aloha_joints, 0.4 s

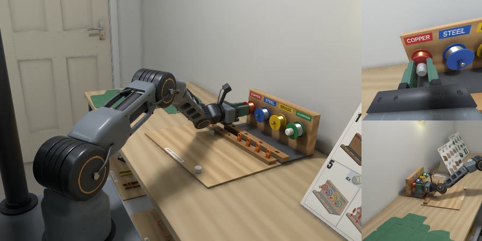R joints -35 66 61 -133 48 -36, 732 344 891, 100 4 0, 4 -100 0, 24. Torso joints 402. Base. Camera -4 -639 1314, 40 84 -37, 90 -43 2
[-0.609, 1.144, 1.072, -2.323, 0.838, -0.627, 0.26, 0.402, 0.000, 0.000, 0.000]

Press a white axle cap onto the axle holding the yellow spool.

[-0.611, 1.131, 1.096, -2.328, 0.848, -0.617, 0.38, 0.402, 0.000, 0.000, 0.000]
